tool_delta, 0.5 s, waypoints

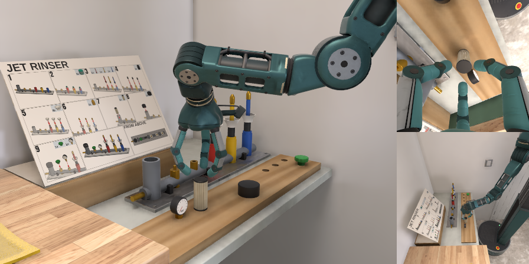R 6 283 790, 0 100 0, -23 0 -97, 44, tips 0 -30 152, 26 15 152, -26 15 152. Base. Camera 382, 0 25 97, 100 0 0

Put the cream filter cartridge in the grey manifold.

R501501527500500500500t500500500i500500500m500500500
